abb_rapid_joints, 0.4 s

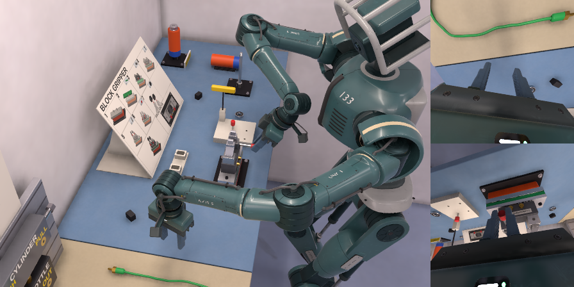R joints 102 10 -103 130 -110 95 -47, 337 -22 134, 48 -11 -87, 22 98 0, 15. L joints 94 38 -105 64 99 -80 81, 581 299 90, -1 0 -100, 83 -56 -1, 46. Torso joints 408. Base. Camera 498 1096 1161, -2 -74 -67, -100 2 2
T_ROB_R: MoveAbsJ [102.0,10.2,-102.6,129.5,-109.5,94.6,-47.3], vmax, fine, tool0;
T_ROB_R: g_MoveTo 14.5;
T_ROB_L: MoveAbsJ [94.2,38.2,-105.2,64.3,98.6,-80.5,80.9], vmax, fine, tool0;
T_ROB_L: g_MoveTo 45.7;
Set_torso [408.5];
Set_base [0.0,0.0,0.0];

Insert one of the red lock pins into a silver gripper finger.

T_ROB_R: MoveAbsJ [102.1,11.1,-102.9,128.9,-110.0,93.9,-48.7], vmax, fine, tool0;
T_ROB_R: g_MoveTo 0.3;
Set_base [-0.2,0.1,0.0];
